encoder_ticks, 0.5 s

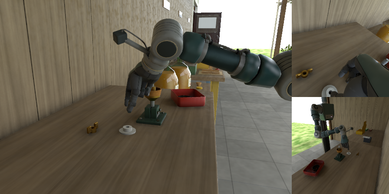R joints 26 15 -32 94 -9 -86 84, 609 -105 79, 24 19 -95, 66 -75 1, 22, tips 15 21 124, 15 73 125, 7 44 74, -10 40 66, -22 39 59. Torso joints 826. Camera 275 410 269, 46 -85 -26, -88 -48 1
2345,2213,1679,3120,1948,1065,3009,22,15,21,124,15,73,125,7,44,74,-10,40,66,-22,39,59,826

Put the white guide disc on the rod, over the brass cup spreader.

2332,2215,1661,3084,1943,1115,3030,22,15,21,124,15,73,125,7,44,73,-10,40,66,-21,39,59,826
